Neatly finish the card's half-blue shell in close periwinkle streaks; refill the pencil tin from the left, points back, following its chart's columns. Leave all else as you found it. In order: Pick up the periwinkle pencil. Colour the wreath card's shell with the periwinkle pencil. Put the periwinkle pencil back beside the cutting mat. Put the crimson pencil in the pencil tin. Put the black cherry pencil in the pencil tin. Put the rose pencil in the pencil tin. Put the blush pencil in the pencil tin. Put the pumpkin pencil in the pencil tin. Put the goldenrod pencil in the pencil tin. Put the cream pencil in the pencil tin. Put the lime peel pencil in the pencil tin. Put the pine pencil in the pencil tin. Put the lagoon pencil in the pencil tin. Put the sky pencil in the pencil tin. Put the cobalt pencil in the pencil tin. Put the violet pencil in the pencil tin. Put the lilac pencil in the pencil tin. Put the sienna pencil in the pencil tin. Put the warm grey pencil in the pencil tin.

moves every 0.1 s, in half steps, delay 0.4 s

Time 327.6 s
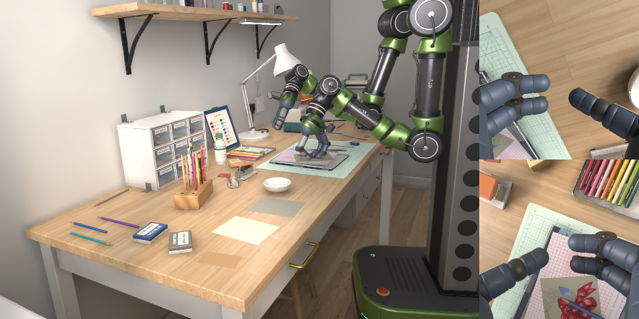C516 R530580615459590489506514599017t500482629i512516631m488517631e628577645 L555594554500600500417500444017t500517630i512484631m488483631e639582538

B503510503
B507521507
B510533511
B513544515
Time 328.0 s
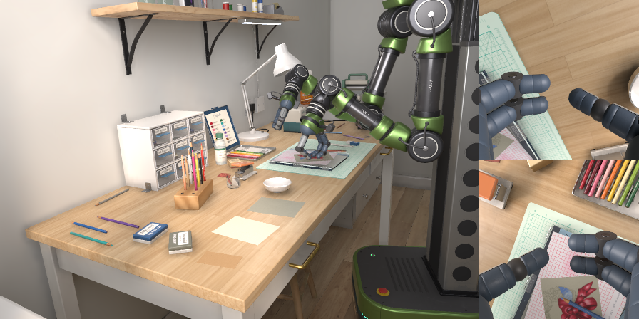C516 R530580615459590489507515599017t500482629i512516631m488517631e628577645 L555594554500600500417500444017t500517630i512484631m488483631e639582538

B515553517
B517559519
B518562521
B519564522
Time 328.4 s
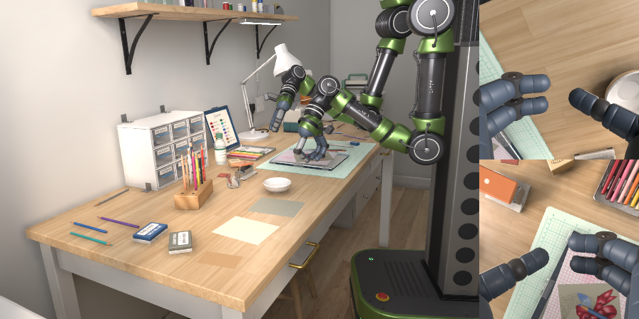C516 R524580600459590488504515599017t500482629i512516631m488517631e620577632 L550594540500600499419500441017t500517630i512484631m488483631e634582525

B519564521
B518562520
B517558519
B515551518
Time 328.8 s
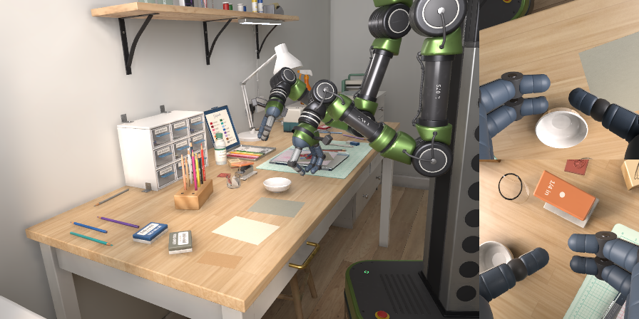C516 R511580567460591486498514599017t500482629i512516631m488517631e606577605 L541594508500600500423500436017t500517630i512484631m488483631e626582499

B513543515
B510533511
B506522507
B503510504
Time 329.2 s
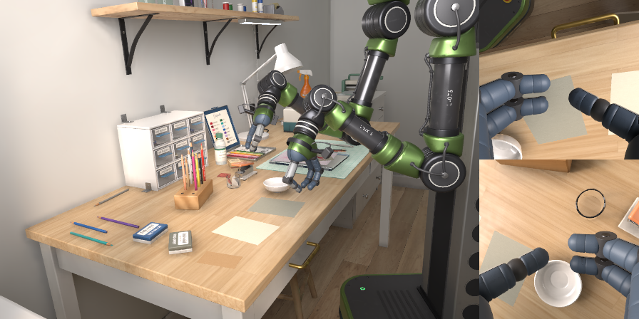C516 R501580535461591484492514599017t500482629i512516631m488517631e594577579 L534594478500600500426500432017t500517630i512484631m488483631e620582474

B503506503
B509510504
B517520508
B525530513
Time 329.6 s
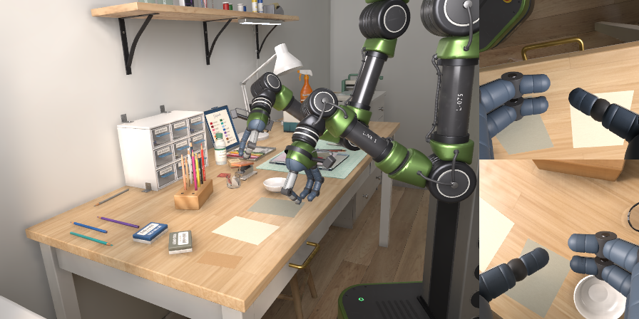C516 R498580521461591483490514598017t500482629i512516631m488517631e589577568 L532594465500600500428500430017t500517630i512484631m488483631e618582464

B530539517
B535545519
B539550521
B541552522
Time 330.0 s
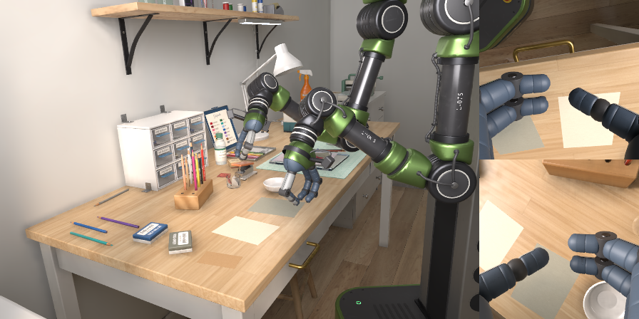C516 R492580513461590481488515598017t500482629i512516631m488517631e582577559 L528593457500600499430499429017t500517630i512484631m488483631e613582456

B541553523
B541552522
B539549521
L503498500 B535544519
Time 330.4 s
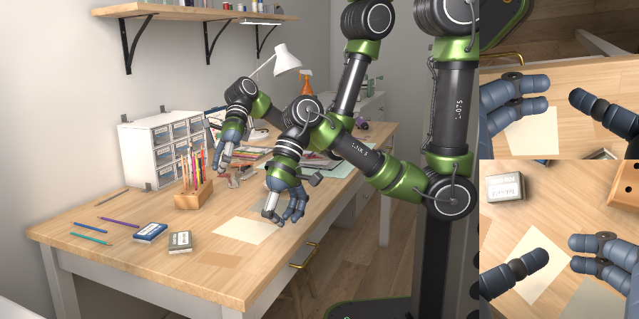C516 R477580483463590479482515597017t500482629i512516631m488517631e564577536 L515594430500600500434500425017t500517630i512484631m488483631e601582435

B530538517
B524531513
B517522510
B510512506
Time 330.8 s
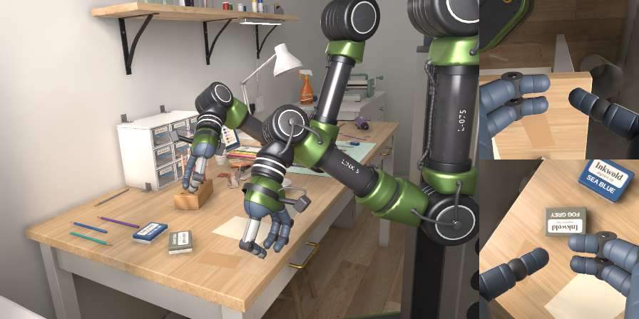C516 R463580452464591478476514596017t500482629i512516631m488517631e546577511 L505594401500600500439500421017t500517630i512484631m488483631e590582412

hold
hold
hold
hold
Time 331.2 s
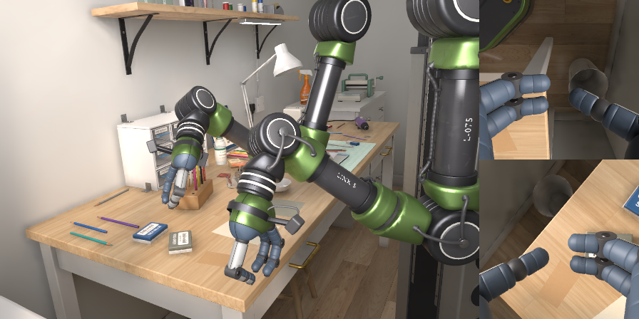C516 R457580436465591477473514595017t500482629i512516631m488517631e539577498 L500594387500600500441500419017t500517630i512484631m488483631e585582401

hold
R491498503501502499500
R481498509503506494500
R457510522507512485500
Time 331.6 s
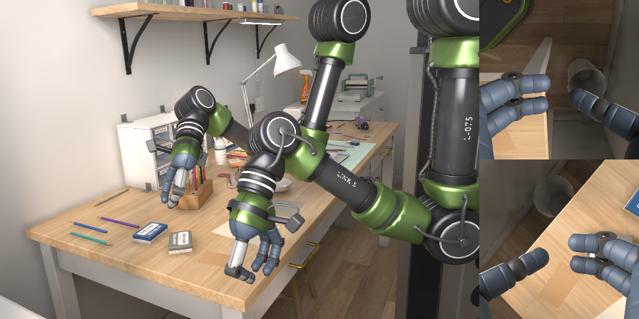C516 R457580438465590476473515595017t500482629i512516631m488517631e539577498 L501594388500600500441500419017t500517630i512484631m488483631e585582401

R431526532511520473500
R403546543517530462500
R384556549520540454500
R376560555522546451500
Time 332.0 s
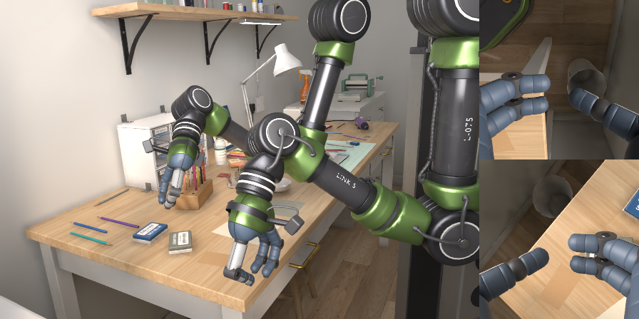C516 R454580438467592479476514596017t500482629i512516631m488517631e536576497 L501594388500600500441500419017t500517630i512484631m488483631e585582401

R371556559522552454500
R370552563521556464500
R368546567518558475500
R371540570514556489500
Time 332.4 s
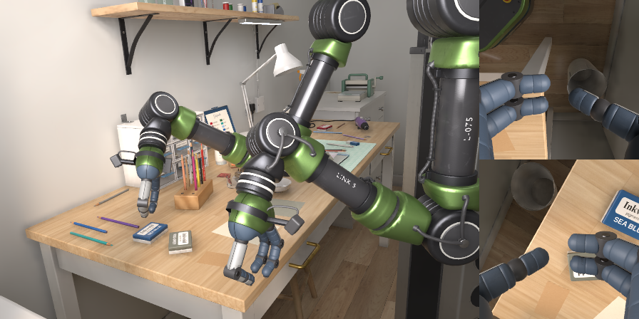C516 R437589446488599493498507600017t500482629i512516631m488517631e519568494 L500594388500600500441500419017t500517630i512484631m488483631e585582401

R378536572513552499500
R396532565510544504500
R418530553507534507500
R447526537503522509500
